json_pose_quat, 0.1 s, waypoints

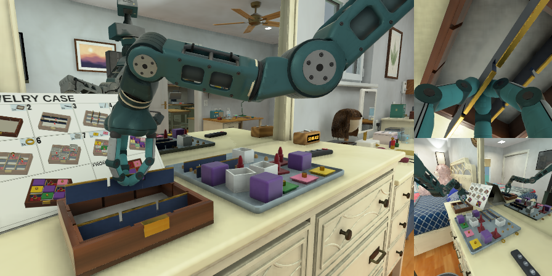R 449 445 86, 6 11 -99, -100 -1 -6, 1, tips 0 -13 152, 6 3 151, -6 3 150. Base. Camera -12 586 238, 79 -59 -15, -60 -80 -2
{"arm": {"position": [0.449, 0.445, 0.086], "rotation": [0.061, -0.709, 0.702, 0.016], "gripper": 0.001, "thumb": [0.000, -0.013, 0.152], "index": [0.006, 0.003, 0.151], "middle": [-0.006, 0.003, 0.150]}, "base": [0.000, 0.000, 0.000]}

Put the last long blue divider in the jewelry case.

{"arm": {"position": [0.449, 0.445, 0.084], "gripper": 0.003, "thumb": [0.000, 0.004, 0.143], "index": [-0.012, -0.007, 0.138], "middle": [0.011, -0.006, 0.139]}}
